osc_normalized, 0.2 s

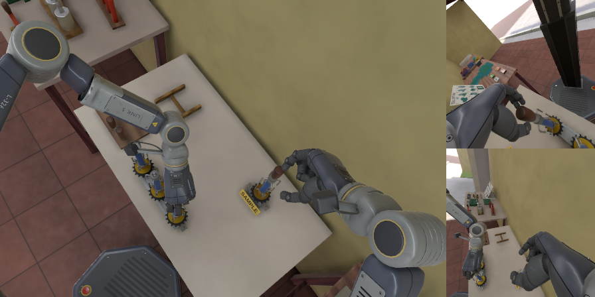R 475 -212 1391, -21 38 -90, 87 49 0, 24, tips 15 20 124, 15 74 125, 7 43 74, -10 40 66, -22 39 60. L 379 -8 1061, 0 0 -100, 71 70 1, 37, tips 16 -21 125, 24 -73 126, 6 -73 125, -10 -41 64, -22 -40 58. Base. Camera 232 -172 1946, 37 15 -92, 59 -80 10

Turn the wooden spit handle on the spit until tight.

[0.000, 0.000, 0.000, 0.000, 0.000, 0.000, 0.51, 0.000, 0.000, 0.000, 0.000, 0.000, 0.000, 0.000, 0.000, 0.000, 0.000, 0.000, 0.000, 0.000, 0.000, 0.000, -0.001, -0.005, 0.001, -0.007, 0.000, 0.615, 0.23, 0.000, 0.000, 0.000, 0.000, 0.000, 0.000, 0.000, 0.000, 0.000, 0.000, 0.002, 0.007, 0.000, 0.000, 0.000, 0.000, 0.000, 0.000]
